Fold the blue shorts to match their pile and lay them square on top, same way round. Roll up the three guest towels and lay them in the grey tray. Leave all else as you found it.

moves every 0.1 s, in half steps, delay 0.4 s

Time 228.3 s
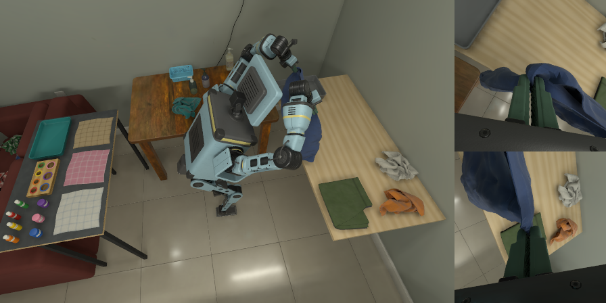C557 R604729455554583510583445512003e559720384 L592728536555583511543483411005e530728583

R500544494 L500546500500500506500e499518514
R499544496500500506500 L500546500500500506500e499516514
R499544496500500506500 L499544501498500504500e502520514
R500546494500500506500 L500544503498500504500e502522514
R500548494498500507500 L500546503500500506500e502520511
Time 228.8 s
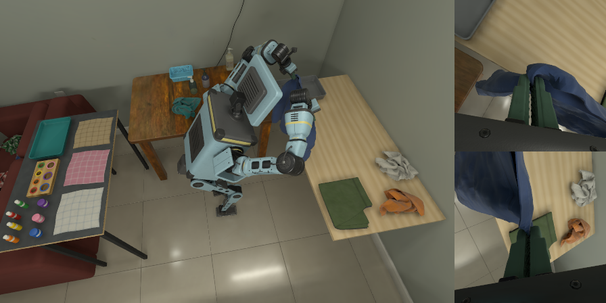C557 R604740454550586509585449512003e562725380 L592739536550586510544484411005e532734586

R500544494 L500546500500500506500
R500544494498500504500 L500546500500500506500
R499546493500500506500 L500546503500500506500
R502546493500500506500e504516489 L500544503498500507500
R504546496500500506500 L504546502500500506500
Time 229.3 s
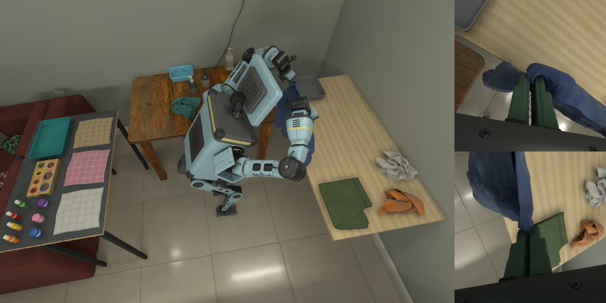C557 R604754453545589508588454513003e565731376 L592754536545589508544486412005e532740590

R507546499498500507500 L508548503500500506500
R510548499 L510548505500500506500
R511548501498500504500 L510548505500498506500e504518504
R510546499498500504500 L508546503501498504500e501512504
R508546501500500506500 L508546503501500504500
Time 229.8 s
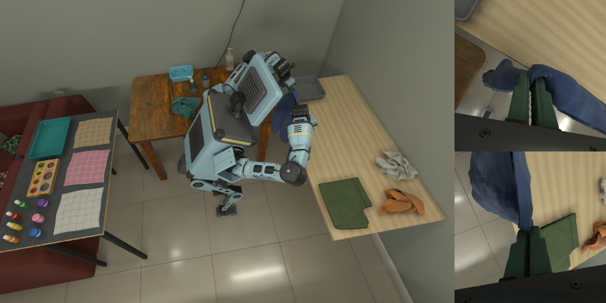C557 R605766452541591508590459513003e566736374 L592765536541591507545487411005e533745592

R508548501500502506500 L510548505500500506500
R511550501497502505500 L511550504500500506500
R511548501497500505500 L510548505500498506500
R511546501498500504500e507514502 L510548505500498506500
R510548499500500506500 L510548502
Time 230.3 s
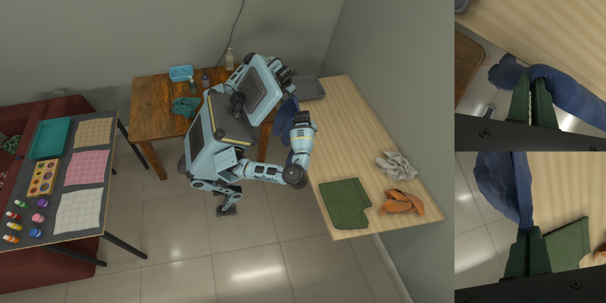C557 R607779452536593507592463514003e569742374 L595779536536593507545489412005e534751594

R511546501 L511546504500500503500
R520540501500500503500 L518540505
R527534503 L526534509
R530532503 L529532509
R531530505 L531532508
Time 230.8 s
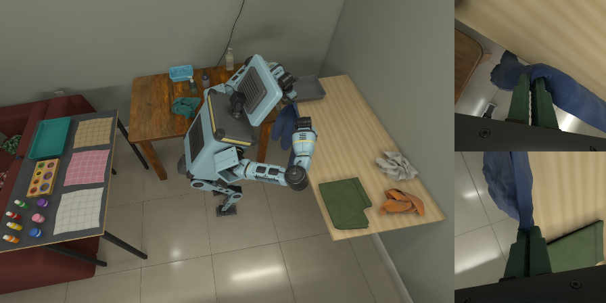C557 R610793453531595506594468514003e572747375 L597792537532595506546490412005e536758595

R530530503 L529530506e510506491
R530530503 L529530509
R530530503 L529530509
R531530505 L531532508
R532532503 L531532508
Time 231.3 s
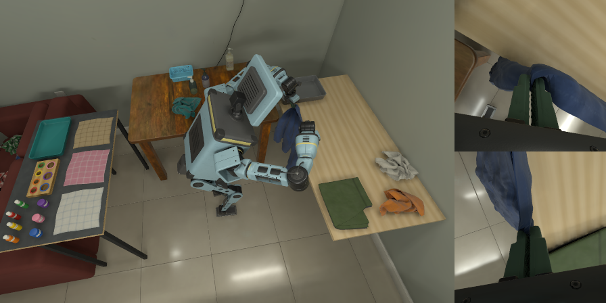C557 R617803454530595506594469514003e575753377 L604802538531595505546490412005e538763594

R531530502e508506515 L529530509
R530530503e508508515 L529530509
R531530505 L531530508
R532534503 L531534508
R531528502 L529528509
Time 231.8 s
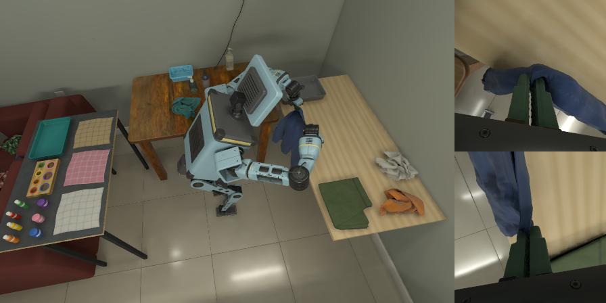C557 R625812455530595506594469514003e578758380 L612811540531595505546490412005e541767592

R517516501 L517518507
R507504499499502499500
hold
hold
L503498503
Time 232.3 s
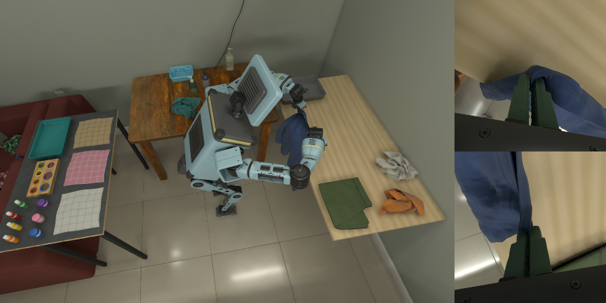C557 R632820457530595506594469514003e580762384 L620820541531595505546490412005e544771589

hold
hold
hold
hold
hold
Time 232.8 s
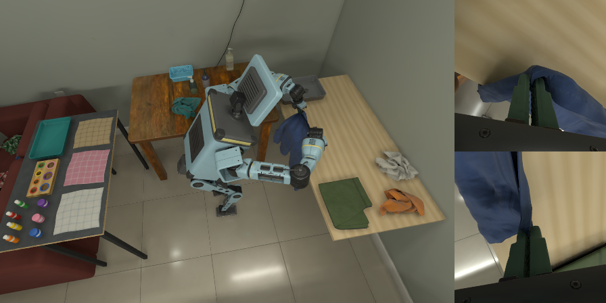C557 R632821457531595506594469514003e580762385 L620820541531595505546490412005e544771589

hold
hold
hold
hold
hold
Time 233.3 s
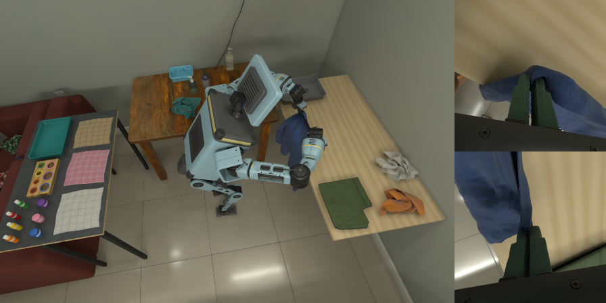C557 R632821457531595506594469514003e580762385 L620820541531595505546490412005e544771589

hold
hold
hold
hold
hold
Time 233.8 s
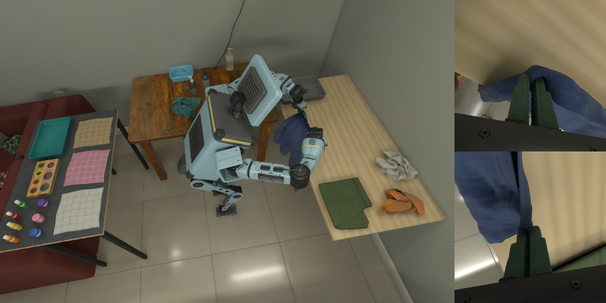C557 R632821457531595506594469514003e580762385 L620820541531595505546490412005e544771589

hold
B503500500
B511500500
B521500500
B532500500
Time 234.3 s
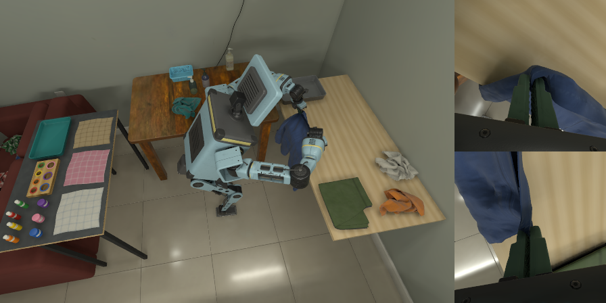C557 R632821457531595506594469514003e580762385 L620820541531595505546490412005e544771589

B541500500
B549499500
B556499499
B561499499
B564500500
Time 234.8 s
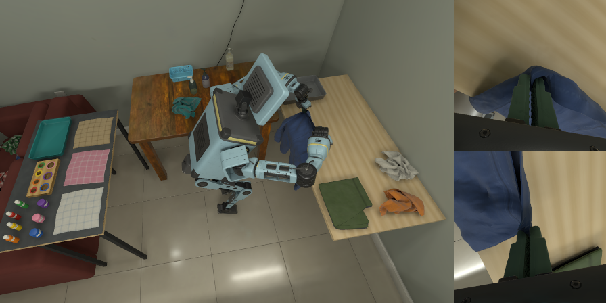C557 R645820459531595506594469514003e593762387 L633820543531595505546490412005e558771591

B566500500
B566500500
B564499500
B561499499
B556500499
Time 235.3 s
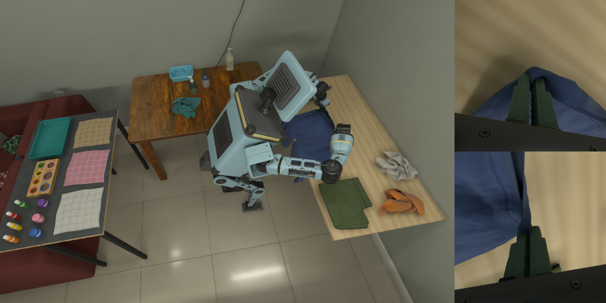C557 R679820464531595506594469514003e627762392 L666820548531595505546490412005e591771596

B549500500
R499496499 B541500500
B532500500
B522500500
B512499500
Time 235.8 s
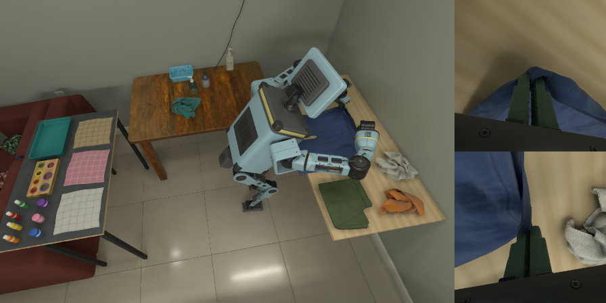C557 R709821468530595506594469514003e654762395 L697820552531595505546490412005e619771600

hold
hold
hold
hold
L503500503501500501500
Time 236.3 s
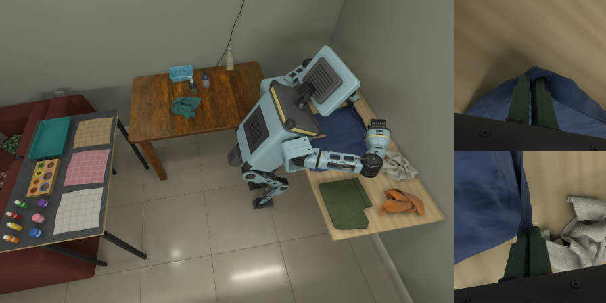C557 R722821470530595506594469514003e669762398 L710820554531595505546490412005e634771602

hold
hold
hold
R508510501 L508510501500500500500
R518520503500500503500 L518520503500500503500
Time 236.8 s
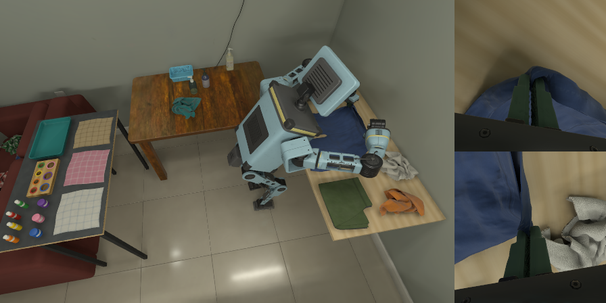C557 R721821470531595506594469514003e669762398 L709820554531595505546490412005e634771602

R523524501498500504500 L522524504
R523522501498500504500 L522522504501500504500
R521522503 L520520504
R521520503500500503500 L520520504500500503500
R521522503498500504500 L520522504500498503500
R523522501498500504500 L520524504500498503500
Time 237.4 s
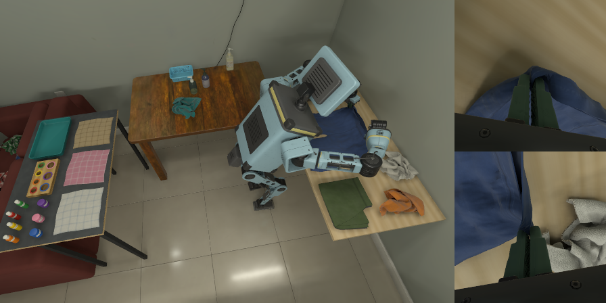C557 R724824470529596506595471514003e670764400 L712824554529596504546490412005e636773600

R521522503498500504500 L520522504501500504500
R520522501 L520522504
R518524500500500503500 L520524504500500503500
R518526500498500504500 L520528504500500503500
R517528501498500504500 L518528503501500504500
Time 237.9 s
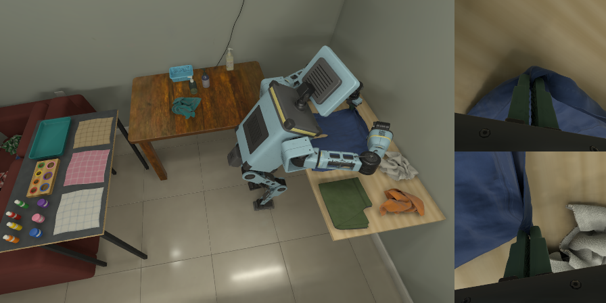C557 R730830471525597505596474514003e672768405 L718830555526597504547491412005e639776595

R516528500498500504500 L517528504501498504500
R517528498498500504500 L515528502501498504500
R516528500500500503500 L517526504500500503500
R516528500500502503500 L517526504498500504500
R516526500498502504500 L515526502
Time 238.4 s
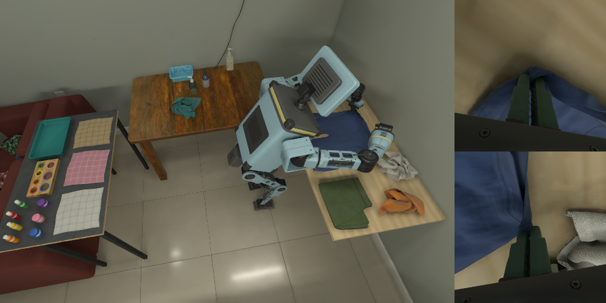C557 R735837472522598504596478515003e673773411 L723837556522598504546493412005e643780590

R511516498 L510516502501500501500
hold
R500500497500500500500
hold
hold
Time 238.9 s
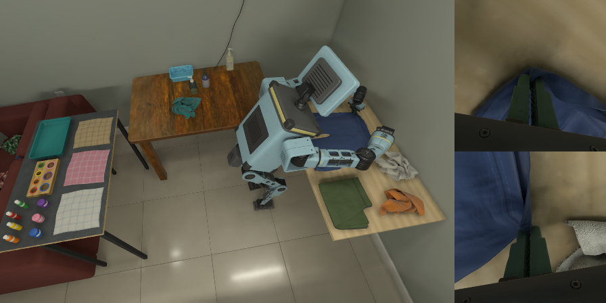C557 R739845472518598503597482514003e674778418 L727844556518598502547494412005e646784583

R501500499500500500510 L500500503501500501510
L501500501501500501508
R499498501
hold
R500500503500500500513 L500498500500498500513
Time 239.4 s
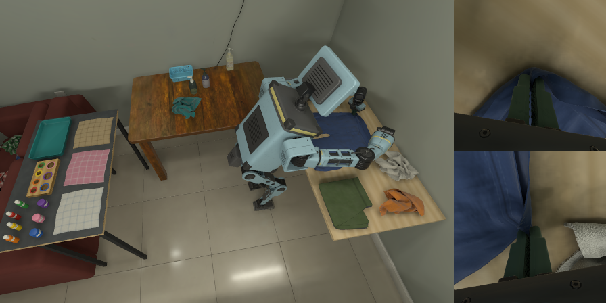C557 R740846472517598503597483514005e674779418 L728845556517598503547494412007e647784582

hold
L500500497
hold
hold
hold
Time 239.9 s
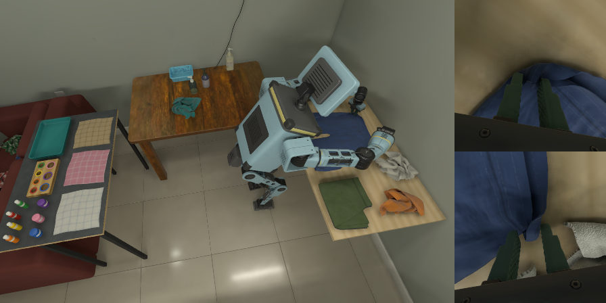C557 R740846472517598503597483514026e674779418 L728845556517599504548495412026e647784581

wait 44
R500500500500500500513 L500500500500500500512
hold
R499500501
hold
hold
hold
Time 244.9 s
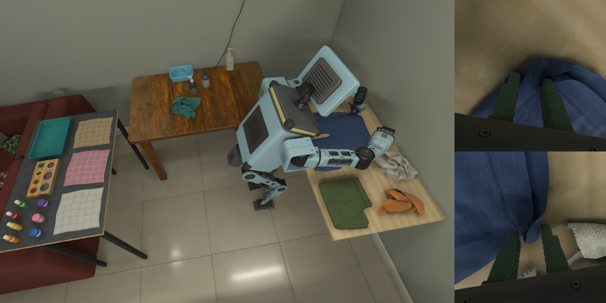C557 R740846472517598503597483514026e674779419 L728845556517599503548495412028e647784581

R503496500 L500498500
R506482500 L503484503
R508468501 L505468506499500499503
R508464501 L507462507e500476503
R511462501500500500503 L507462507500500500504
R511462501 L505462506
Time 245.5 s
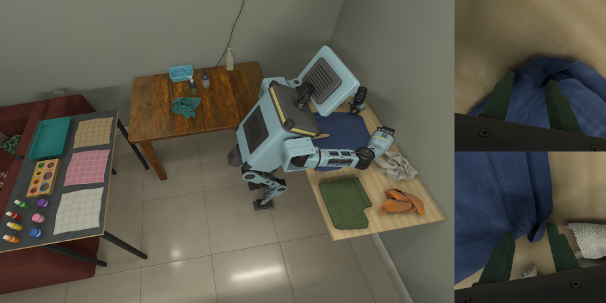C557 R740846472517598503597483514039e674779419 L728845556517599504548495412038e647784581

R508464503 L504464507
R497462518 L492464512499492501500
R485458534 L481464517497482500500
R478458541 L475464520497480500500
R479458543 L473466518496480501500
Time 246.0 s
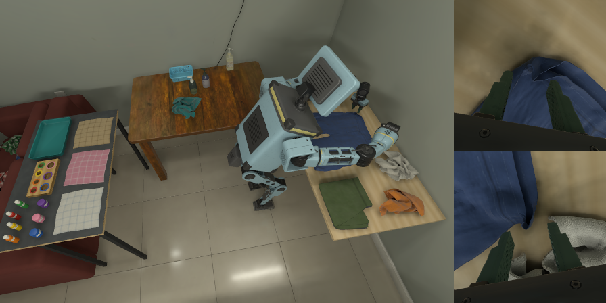C557 R742836473517598503597482514042e674774421 L730835558517598503547494412042e647779581

R479460540499500499500 L473466518496478501500
R479460540 L475466517496478501500
R479458540 L473466518497480503500e484480525
R479458543501500499500 L473466518499480501500e484480525
R479460543e494474524 L473466518497480500500e484480525
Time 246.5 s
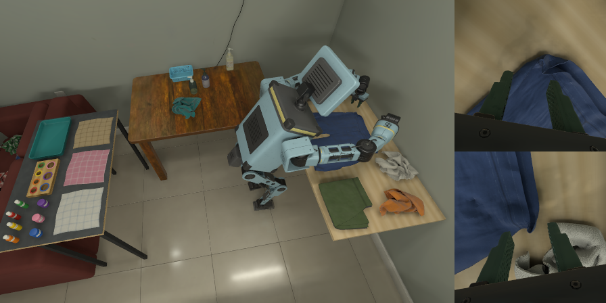C557 R739825481517598503597482514042e674769425 L725825562517599503559493420042e644774588

R479460540 L473466518496480501500
R480458541 L475464517496478501500
R479460540 L475468517496478501500
R479458540501500499500 L473464518497480500500
R479460540500500497503 L473466518497480500503
